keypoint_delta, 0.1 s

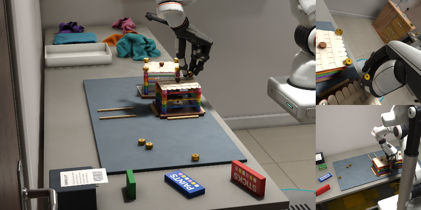R 117 572 1852, -1 100 -1, 71 1 71, 20, tips 22 47 176, 34 88 178, 9 89 177, -14 60 81, -32 59 73. Base. Camera 711, 0 36 93, 100 0 0

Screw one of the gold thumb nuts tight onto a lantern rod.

R501500499516500487484499516t500497500i500501500m500500500r500498508l500498505 B500500500
